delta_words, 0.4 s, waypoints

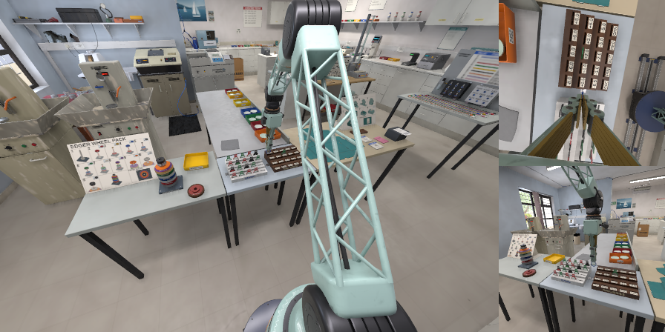R 130 626 933, 0 100 -1, 33 -1 -94, 2. Camera 787, 0 65 76, 100 0 0

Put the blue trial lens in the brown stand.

R right 83 down 9 away 80 tipaway 1 close 2
